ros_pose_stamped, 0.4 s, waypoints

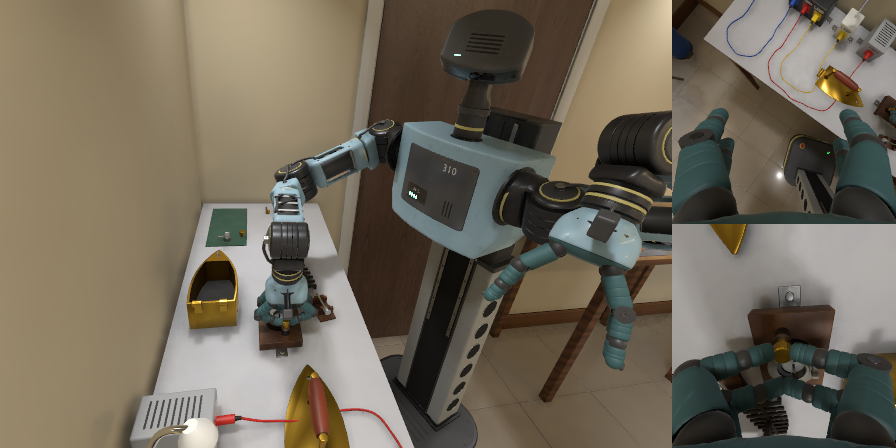R 463 -24 39, -5 -12 -99, 92 -39 0, 10, tips 18 -14 107, 19 12 107, -19 4 106, -19 -4 106. L 316 376 317, 42 8 -90, 27 -96 4, 112, tips 19 66 131, 19 -66 131, -19 -66 131, -19 66 131. Base. Camera 720 496 583, -51 -73 -46, -84 53 10
right_pose: {position: {x: 0.4633, y: -0.0245, z: 0.0386}, orientation: {x: 0.832, y: 0.551, z: -0.056, w: 0.038}}
right_gripper: {position: 0.0097}
right_thumb: {thumb_x: 0.0185, thumb_y: -0.0143, thumb_z: 0.1067}
right_index: {index_x: 0.0186, index_y: 0.0116, index_z: 0.1072}
right_middle: {middle_x: -0.0186, middle_y: 0.0044, middle_z: 0.1058}
right_ring: {ring_x: -0.0186, ring_y: -0.0043, ring_z: 0.1056}
left_pose: {position: {x: 0.3165, y: 0.3763, z: 0.3173}, orientation: {x: -0.966, y: -0.135, z: -0.221, w: 0.013}}
left_gripper: {position: 0.1117}
left_thumb: {thumb_x: 0.0186, thumb_y: 0.0661, thumb_z: 0.1310}
left_index: {index_x: 0.0186, index_y: -0.0661, index_z: 0.1310}
left_middle: {middle_x: -0.0186, middle_y: -0.0661, middle_z: 0.1310}
left_ring: {ring_x: -0.0186, ring_y: 0.0661, ring_z: 0.1310}
base: {forward: 0.0000, left: 0.0000, turn_left: 0.000}

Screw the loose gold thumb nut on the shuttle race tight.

right_pose: {position: {x: 0.4559, y: -0.0195, z: 0.0403}, orientation: {x: 0.931, y: 0.359, z: -0.060, w: 0.023}}
right_gripper: {position: 0.0000}
right_thumb: {thumb_x: 0.0185, thumb_y: 0.0033, thumb_z: 0.0919}
right_index: {index_x: 0.0186, index_y: -0.0127, index_z: 0.0775}
right_middle: {middle_x: -0.0186, middle_y: -0.0172, middle_z: 0.0794}
right_ring: {ring_x: -0.0186, ring_y: 0.0172, ring_z: 0.0793}
left_pose: {position: {x: 0.3162, y: 0.3767, z: 0.3172}, orientation: {x: -0.966, y: -0.134, z: -0.222, w: 0.013}}
base: {forward: 0.0001, left: 0.0000, turn_left: 0.000}
